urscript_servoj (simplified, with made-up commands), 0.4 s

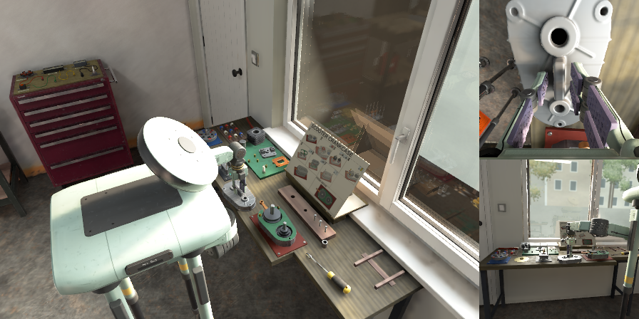R joints -109 101 93 104 80 84 -89, 495 417 52, 0 0 -100, 100 9 0, 30. Torso joints 591. Base. Camera -6 -764 1209, 32 73 -60, 90 -43 -4
servoj([-1.9079, 1.7616, 1.6263, 1.8150, 1.3947, 1.4739, -1.5548])
rq_move(191)
set_torso([0.591])
set_base([0.000, 0.000, 0.0000])

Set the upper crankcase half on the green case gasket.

servoj([-1.9070, 1.7571, 1.6337, 1.8169, 1.4013, 1.4669, -1.5651])
rq_move(254)
